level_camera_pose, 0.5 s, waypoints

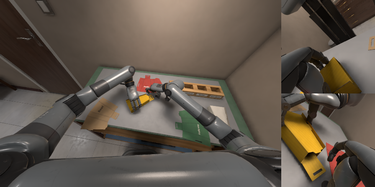R 92 602 427, -15 98 10, -82 -18 55, 28, tips 17 15 108, 27 77 109, 6 44 75, -13 40 66. L -48 590 335, 14 98 -16, -34 20 92, 82, tips 17 8 123, 28 -94 125, 6 -88 125, -16 -85 121. Base. Camera 631, 0 81 59, 100 0 0
R523651357485598510418482555028t500500500i500500500m500500500r500500500 L488648334514598484466520592082t500500500i500500500m500500500r500500500 B500500500

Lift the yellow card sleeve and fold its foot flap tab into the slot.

R523650357485598510420482557028t501500500r500500499 L487647333521597486468520592071t500491503i500504501m500511499r500501500
